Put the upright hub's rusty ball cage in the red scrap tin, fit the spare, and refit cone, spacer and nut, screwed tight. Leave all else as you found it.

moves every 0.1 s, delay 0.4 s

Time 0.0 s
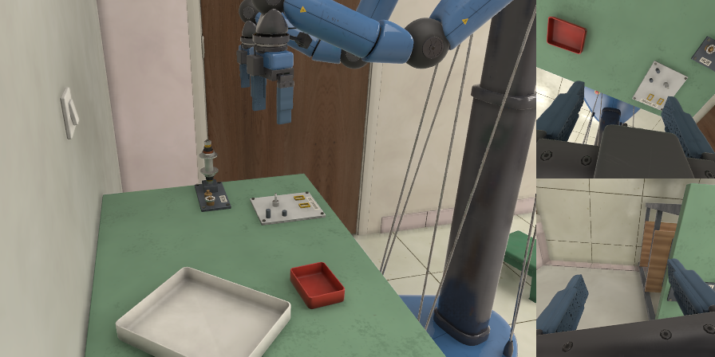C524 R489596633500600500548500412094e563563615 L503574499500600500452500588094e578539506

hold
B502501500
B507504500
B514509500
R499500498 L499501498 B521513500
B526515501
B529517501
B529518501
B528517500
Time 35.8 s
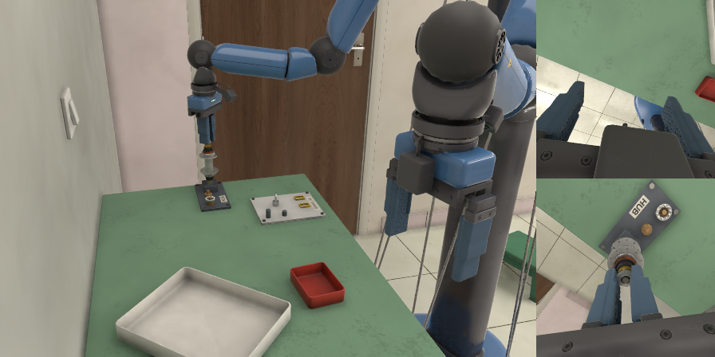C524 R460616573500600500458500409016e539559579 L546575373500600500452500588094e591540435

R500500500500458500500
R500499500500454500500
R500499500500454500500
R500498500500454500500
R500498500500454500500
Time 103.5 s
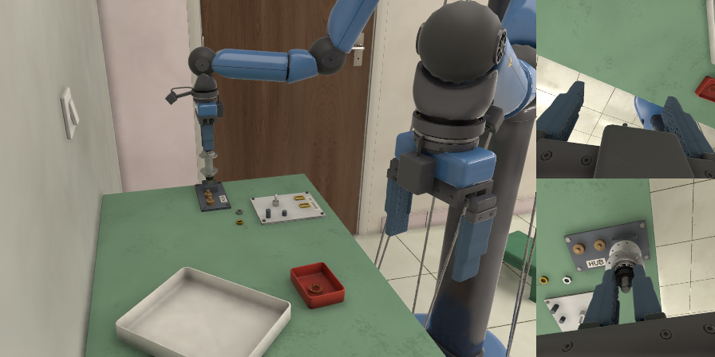C524 R460620573500600500477500597020e539559579 L546575373500600500452500588094e591540435

hold
R501500500500489500500
R501499500500467500500
R500499500500452500500
R500499501500448500500
R500500501500448500500
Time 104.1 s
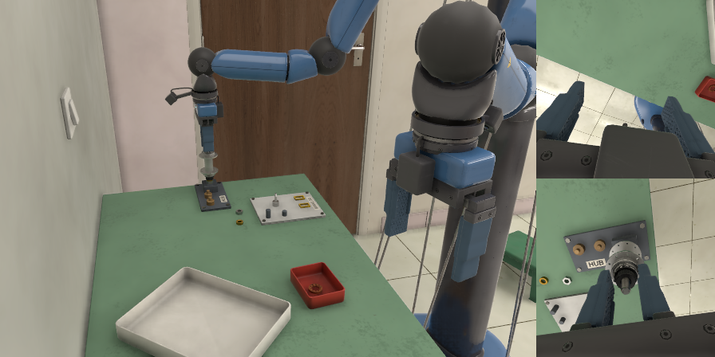C524 R459621573500600500475500597030e539559579 L546575373500600500452500588094e591540435

R500500500500448500500
R500500500500447500500
R500499500500447500500
R501499500500448500500
R501499500500448500500
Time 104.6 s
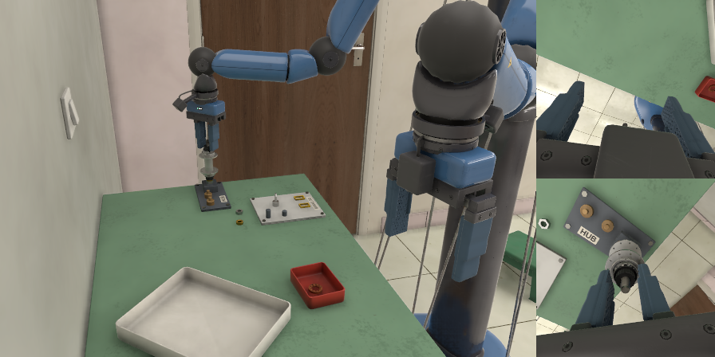C524 R460621573500600500413500549030e539559579 L546575373500600500452500588094e591540435

R500500500500447500500
R500500500500447500500
R500500500500448500500
R500499500500448500500
R500499500500447500500
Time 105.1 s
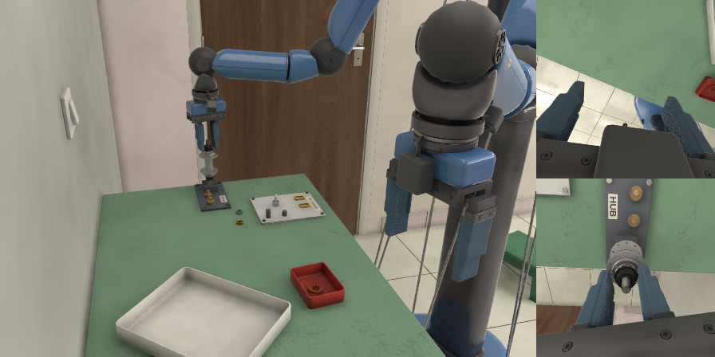C524 R460620573500600500416500445030e540559579 L546575373500600500452500588094e591540435

R500499501500447500500
R500500501500448500500
R500500500500448500500
R500500500500447500500
R500499500500447500500
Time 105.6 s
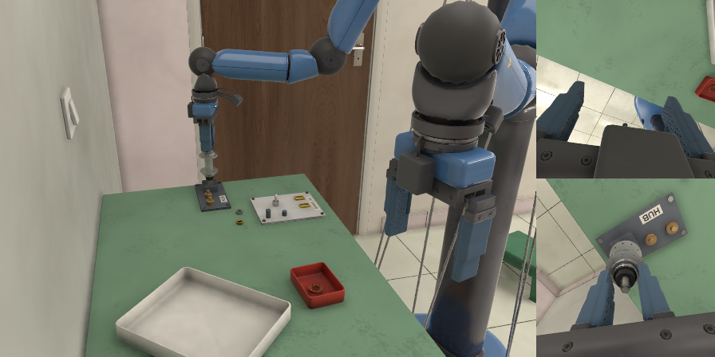C524 R460620573500600500490500400030e540559579 L546575373500600500452500588094e591540435

R500499500500448500500
R501499500500448500500
R501500500501447500500
R500500500500447500500
R500500500500448500500
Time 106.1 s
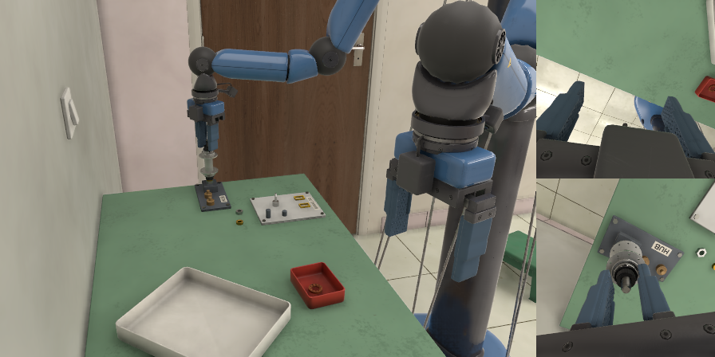C524 R460620573500600499584500446030e539559579 L546575373500600500452500588094e591540435

R500500500500448500500
R500500500500447500500
R500499500500447500500
R501499500500447500500
R501500500500447500500
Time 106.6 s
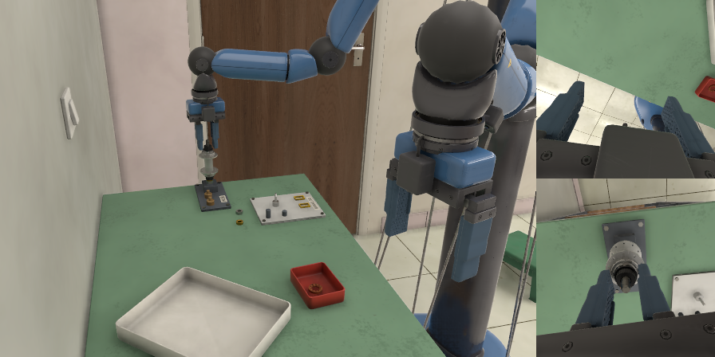C524 R460620573500600500591500541030e539559579 L546575373500600500452500588094e591540435

R500500501500460500500
R500500500500481500500
R500499500
hold
R500500501499500500470
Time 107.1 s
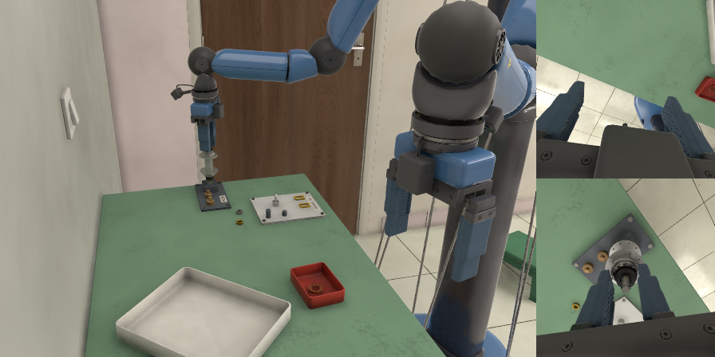C524 R460620573500600500517500598030e539559579 L546575373500600500452500588094e591540435

hold
hold
hold
hold
hold
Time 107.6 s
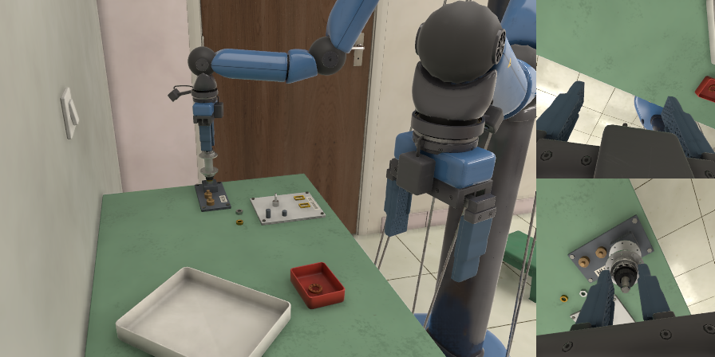C524 R460620573500600500508500600030e539559579 L546575373500600500452500588094e591540435

R500499500501512500500
R500499500501533500500
R500499500501548500500
R500499500501552500500
R500499500501552500500
R500499500501553500500
